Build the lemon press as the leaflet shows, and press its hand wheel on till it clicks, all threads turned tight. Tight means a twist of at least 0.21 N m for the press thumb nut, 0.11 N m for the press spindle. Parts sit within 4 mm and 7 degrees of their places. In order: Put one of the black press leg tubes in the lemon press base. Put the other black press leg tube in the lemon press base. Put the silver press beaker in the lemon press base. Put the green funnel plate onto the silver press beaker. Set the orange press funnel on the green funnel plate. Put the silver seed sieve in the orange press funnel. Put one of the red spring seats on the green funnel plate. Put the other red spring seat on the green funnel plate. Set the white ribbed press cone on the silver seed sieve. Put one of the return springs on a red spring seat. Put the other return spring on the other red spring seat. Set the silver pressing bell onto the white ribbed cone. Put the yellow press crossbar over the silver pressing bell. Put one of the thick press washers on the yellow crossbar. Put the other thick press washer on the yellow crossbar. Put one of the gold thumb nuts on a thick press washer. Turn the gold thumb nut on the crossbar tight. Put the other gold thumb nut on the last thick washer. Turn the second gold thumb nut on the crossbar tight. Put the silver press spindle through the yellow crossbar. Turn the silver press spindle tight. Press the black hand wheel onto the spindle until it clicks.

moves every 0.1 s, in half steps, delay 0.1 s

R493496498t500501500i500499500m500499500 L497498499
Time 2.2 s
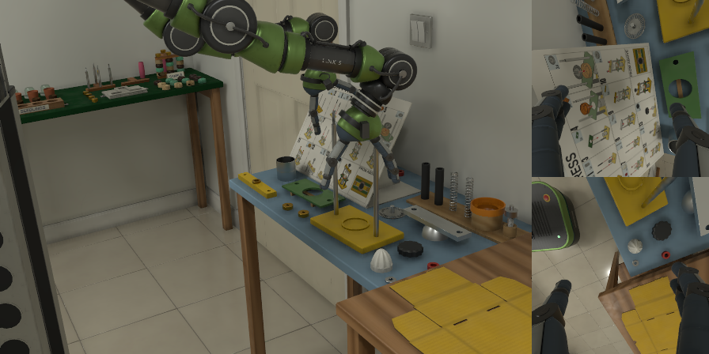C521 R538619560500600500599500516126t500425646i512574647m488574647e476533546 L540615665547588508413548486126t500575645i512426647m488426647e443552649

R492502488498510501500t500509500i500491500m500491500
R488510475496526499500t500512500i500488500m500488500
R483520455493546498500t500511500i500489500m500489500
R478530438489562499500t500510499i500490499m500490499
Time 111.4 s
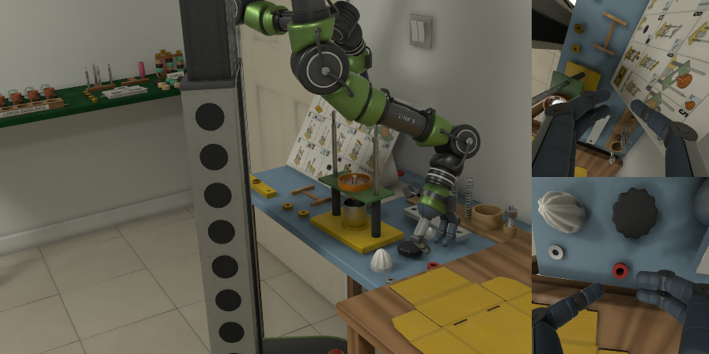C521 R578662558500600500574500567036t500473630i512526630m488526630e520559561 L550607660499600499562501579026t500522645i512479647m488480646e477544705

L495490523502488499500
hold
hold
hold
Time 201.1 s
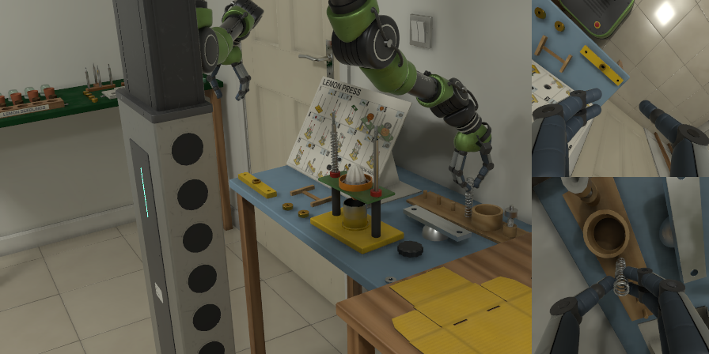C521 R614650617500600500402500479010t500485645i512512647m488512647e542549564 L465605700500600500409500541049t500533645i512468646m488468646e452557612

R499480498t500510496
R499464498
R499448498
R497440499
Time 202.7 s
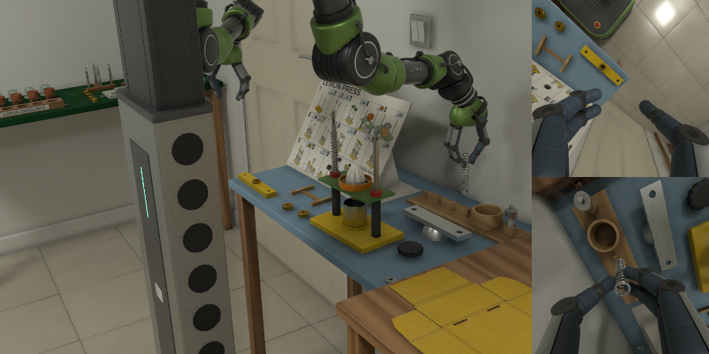C521 R610633615500600500402500480009t500486645i512512647m488512647e532555555 L465605700500600500409500541049t500533645i512468646m488468646e452557612

R408396463500510500500t500512495i500488495m500491496
R405392459499512503500t500514494i500486494m500490496
R405392459499512503500
R405392459499512503500
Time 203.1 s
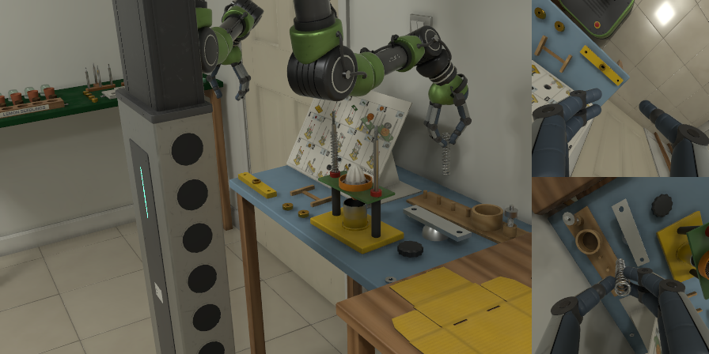C521 R597618610501600500401501486009t500486645i512512647m488511646e519558545 L465605700500600500409500541049t500533645i512468646m488468646e452557612

R404392462498512501500
R404390462498512501500
R403390460498512501500
R403390460501512502500
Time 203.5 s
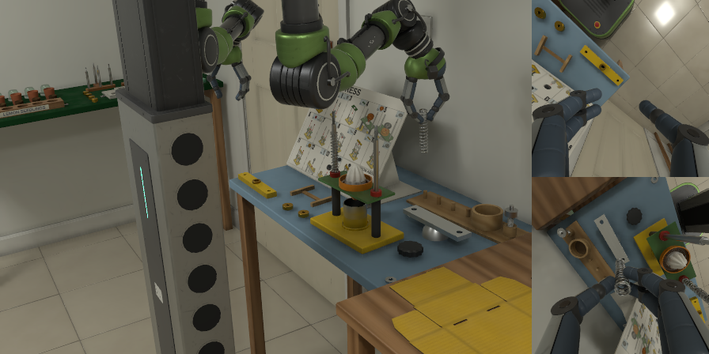C521 R581600604501600499400501492009t500486645i512512647m488511646e511559536 L465605700499600500409500541049t500533645i512468646m488468646e452557612

R405390459501512502500
R407390461501512502500
R410390462499512503500
R415396464499510503500
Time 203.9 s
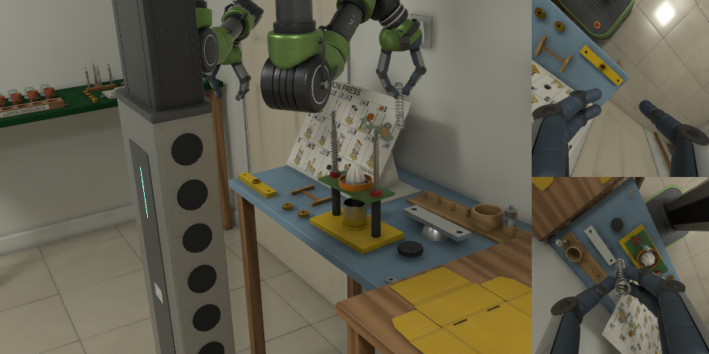C521 R566583598501600500400501499009t500486645i512512647m488511646e507559529 L465605700500600500409500541049t500533645i512468646m488468646e452557612

R430426472499508503500
R449460479
R470486486500504500500
hold
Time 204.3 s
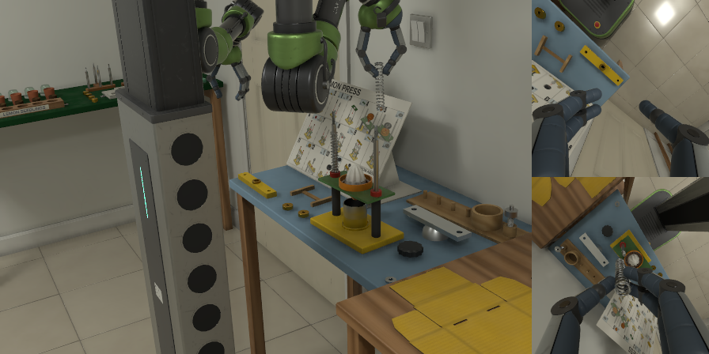C521 R555570593500600500400500504009t500486645i512512647m488511646e507559527 L465605700500600500409500541049t500533645i512468646m488468646e452557612

R494500496
hold
hold
hold
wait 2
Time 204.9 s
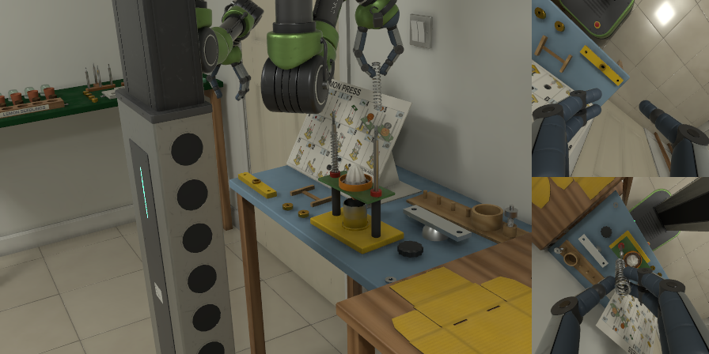C521 R553569592500600500400500505009t500486645i512512647m488511646e506559525 L465605700500600500409500541049t500533645i512468646m488468646e452557612

R498500501
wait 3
R498504501496500506500
R498510501493500511500
R498522501
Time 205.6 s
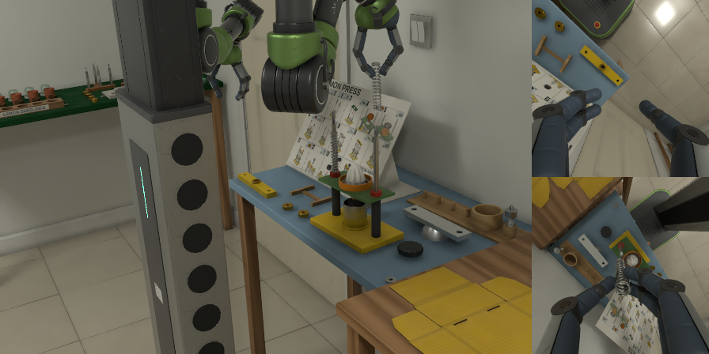C521 R553570592500600500400500505009t500486645i512512647m488511646e506559526 L465605700500600500409500541049t500533645i512468646m488468646e452557612

R500532500
R499538498
R499542496
R499544496
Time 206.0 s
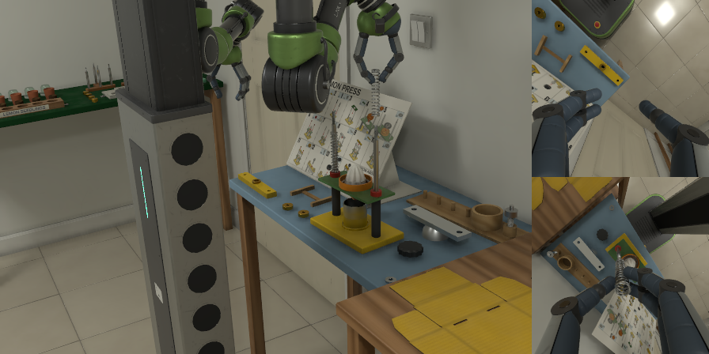C521 R553573593496600497400496505009t500486645i512512647m488511646e506559526 L465605700500600500409500541049t500533645i512468646m488468646e452557612

R497546499
R497548499
R497546499
R499534498
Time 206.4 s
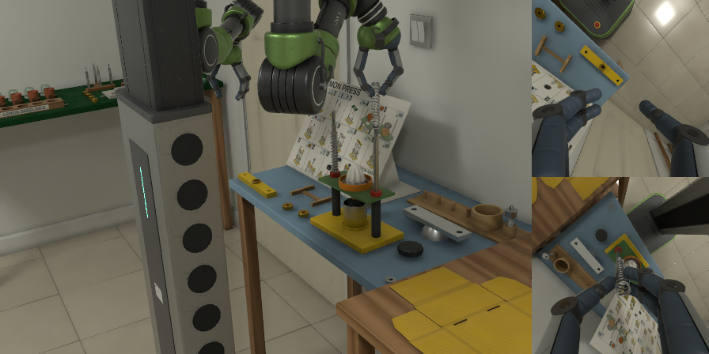C521 R553581593496600497400496505009t500486645i512512647m488511646e505558523 L465605700500600500409500541049t500533645i512468646m488468646e452557612

hold
hold
hold
hold
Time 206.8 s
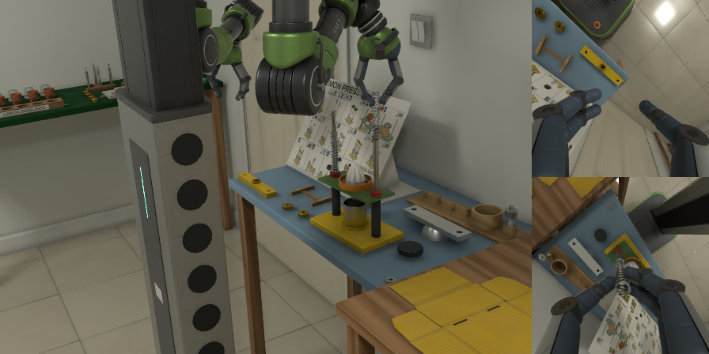C521 R553586592496600497400496505009t500486645i512512647m488511646e504558521 L465605700500600500409500541049t500533645i512468646m488468646e452557612

hold
R500500500
R501500502
R501504502i500485494
R500508500
R499510498
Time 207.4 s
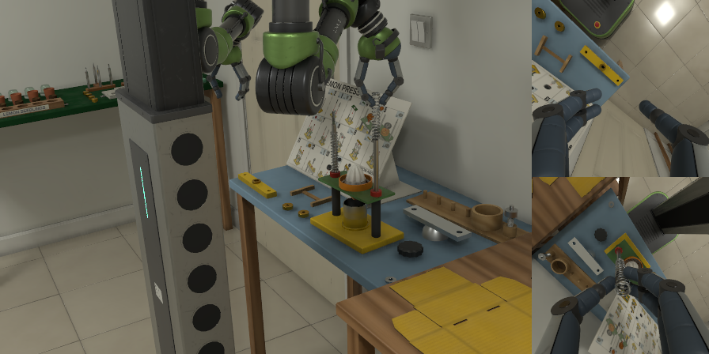C521 R553586593496600497400496505009t500486645i512512647m488511646e504558521 L465605700500600500409500541049t500533645i512468646m488468646e452557612

R499512498
hold
hold
hold
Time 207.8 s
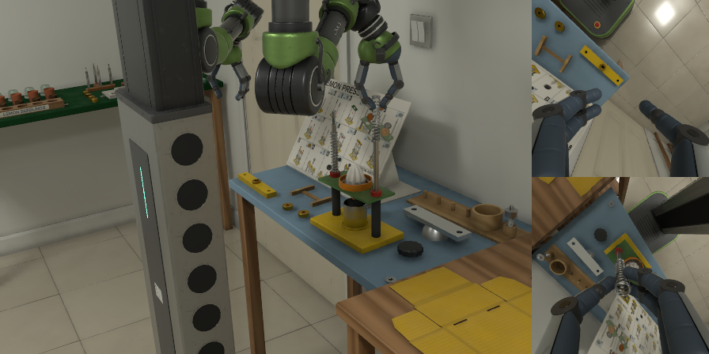C521 R553588593496600497400496505008t500486645i512512647m488511646e504558521 L465605700500600500409500541049t500533645i512468646m488468646e452557612

hold
R497516499
R497536499
R497562497
R497580497
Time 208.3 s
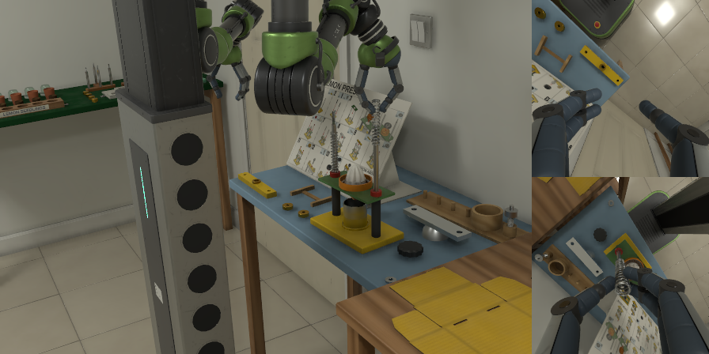C521 R553591593496600497400496505008t500486645i512512647m488511646e504558520 L465605700500600500409500541049t500533645i512468646m488468646e452557612

R497592497
R497596497
R499594498
R499586498
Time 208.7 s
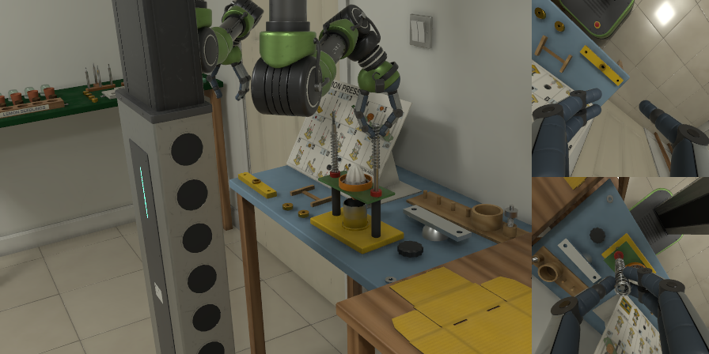C521 R553606593495600497400496505008t500486645i512512647m488511646e502557517 L465605700500600500409500541049t500533645i512468646m488468646e452557612

R499568498
R497548499
R497528499
hold
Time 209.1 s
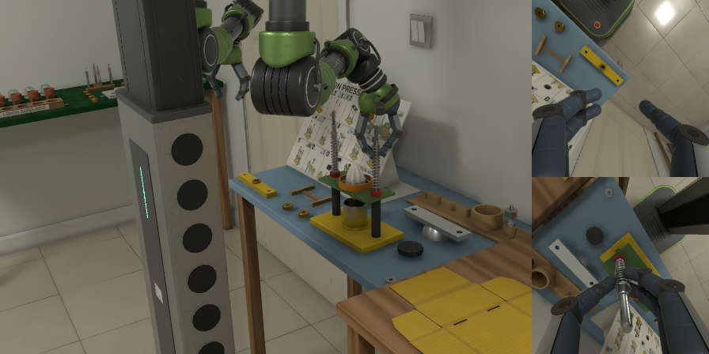C521 R553616593495600497400496505008t500486645i512512647m488511646e502557517 L465605700500600500409500541049t500533645i512468646m488468646e452557612

R499504498
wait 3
Rt500510496i500488495m500492497
Rt500503499i500496499m500497499
Rt500499500i500501500m500501500
Rt500498500i500502500m500502500
Rt500497500i500503500m500504500
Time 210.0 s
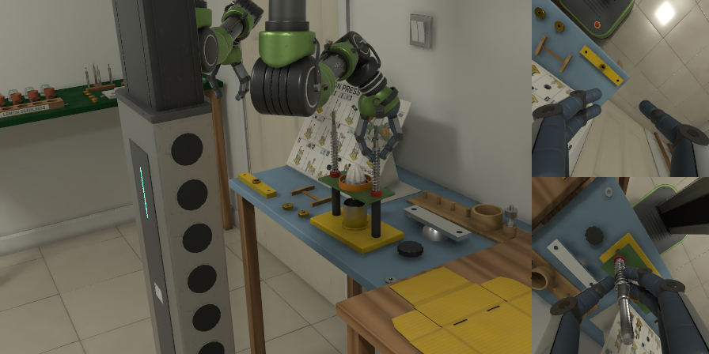C521 R553618593496600497400496505011t500485645i512513648m488512647e502557516 L465605700500600500409500541049t500533645i512468646m488468646e452557612

Rt500496500i500504500m500504500
Rt500487500i500514499m500514500
Rt500481500i500520499m500520500
Rt500482500i500519499m500519500
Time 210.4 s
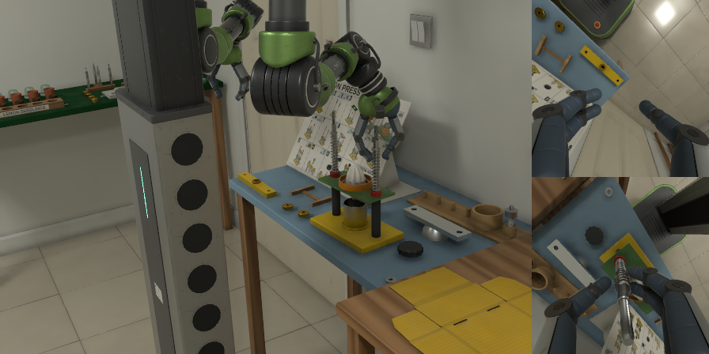C521 R553618593496600497400496505028t500477645i512521647m488521647e502557516 L465605700500600500409500541049t500533645i512468646m488468646e452557612

Rt500489500m500513500
hold
hold
R499496498
R499484498
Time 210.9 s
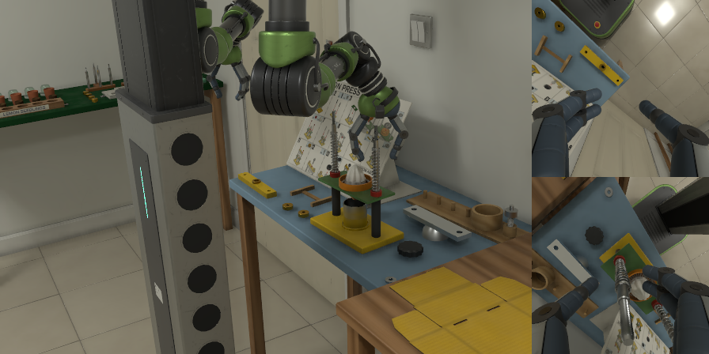C521 R553618593496600497400496505057t500462645i512537646m488536647e502557516 L465605700500600500409500541049t500533645i512468646m488468646e452557612

R497464499
R498430501
R498402501
R499388511501500502500
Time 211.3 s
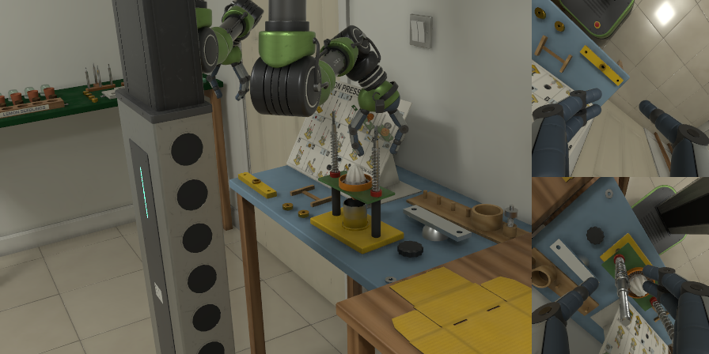C521 R553613593496600497400496505058t500462645i512537646m488537647e502557516 L465605700500600500409500541049t500533645i512468646m488468646e452557612

R500398525499498503500
R510452551499494504500
R524512574498488507500
R547564573498482507500
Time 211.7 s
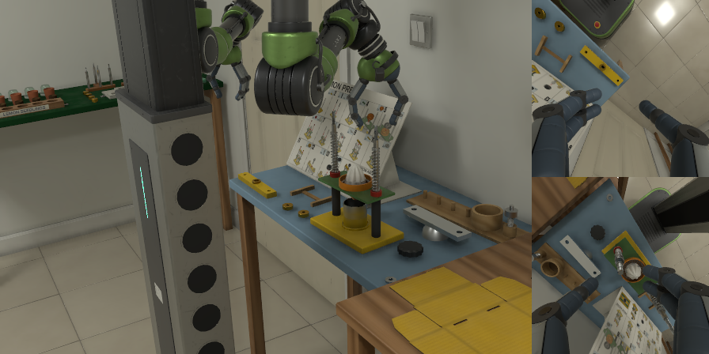C521 R553597596495600497400495504058t500462645i512537646m488537647e504558521 L465605700500600500409500541049t500533645i512468646m488468646e452557612

R567590556498476507500
R581602529501472504500
R585608508503468503500
R584612492504468501500
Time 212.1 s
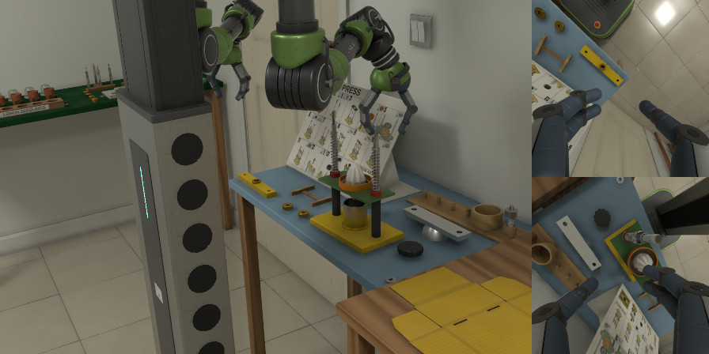C521 R562609606491599495401491492058t500462645i512537646m488537647e509559532 L465605700500600500409500541049t500533645i512468646m488468646e452557612

R582616482504466501500
R580616474504466501500
R579616470504464501500
R576616467506464500500
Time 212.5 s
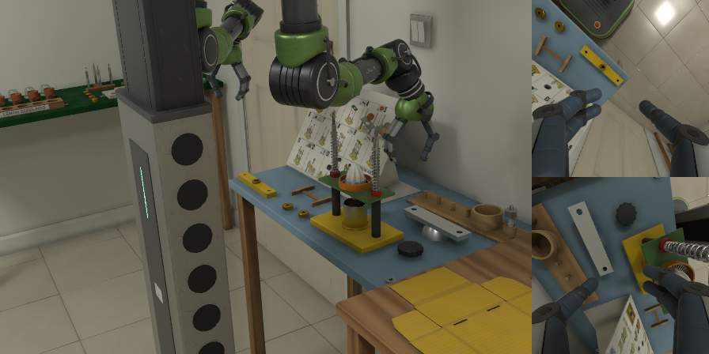C521 R575627605490599494404489474058t500462645i512537646m488537647e511559536 L465605700500600500409500541049t500533645i512468646m488468646e452557612

R571614465506466500500
R553602470504474499500
R533586479504484499500
R515556489
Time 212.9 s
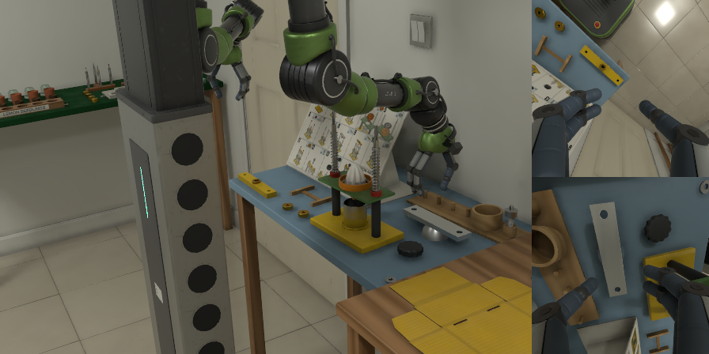C521 R587646600490599495411488456058t500462645i512537646m488537647e517559541 L465605700500600500409500541049t500533645i512468646m488468646e452557612

hold
hold
hold
hold
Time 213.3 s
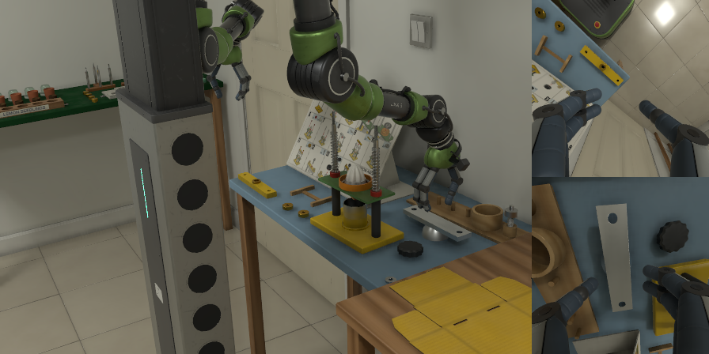C521 R589653599490599495412489453058t500462645i512537646m488537647e519559542 L465605700500600500409500541049t500533645i512468646m488468646e452557612

R497518499
R499534498
R499550498499500498500
R499554496
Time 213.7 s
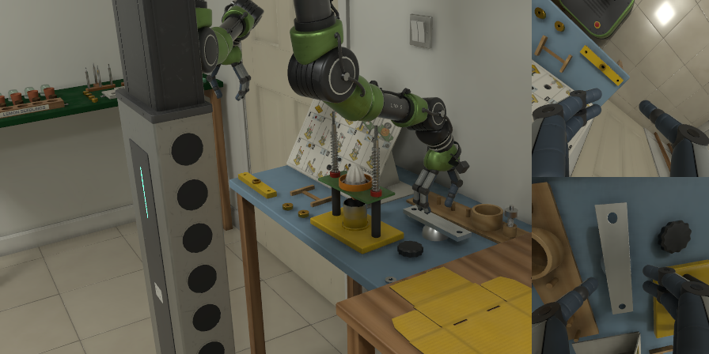C521 R589655599491599496412490453058t500462645i512537646m488537647e520558543 L465605700500600500409500541049t500533645i512468646m488468646e452557612

R497550497
R497540497
R497524499
hold
